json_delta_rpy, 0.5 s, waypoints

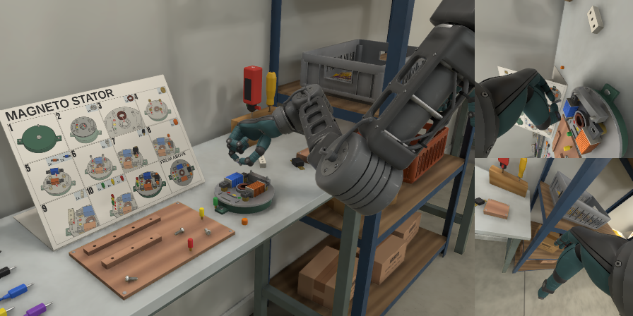R 385 -29 169, 0 0 -100, 100 1 0, 96, tips 15 -12 123, 21 106 124, 4 106 125, -13 107 122. L 437 521 78, -27 67 -69, -91 -41 -4, 1, tips 18 -34 106, 19 -56 108, 7 -43 71, -10 -40 63. Base. Camera -501 780 529, 88 -25 -41, -27 -96 1

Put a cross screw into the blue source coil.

{"right": {"position": {"x": -0.3, "y": -0.2, "z": 0.0}}, "left": {"position": {"x": 2.4, "y": -7.3, "z": -18.4}, "rotation": {"roll": 1.8, "pitch": 1.7, "yaw": -1.5}, "grip": 0.00, "thumb": {"thumb_x": 0.1, "thumb_y": -1.1, "thumb_z": -0.3}, "index": {"index_x": 0.1, "index_y": 1.4, "index_z": -0.7}, "middle": {"middle_x": -0.1, "middle_y": 0.0, "middle_z": -0.1}, "ring": {"ring_x": 0.0, "ring_y": 0.0, "ring_z": -0.1}}}
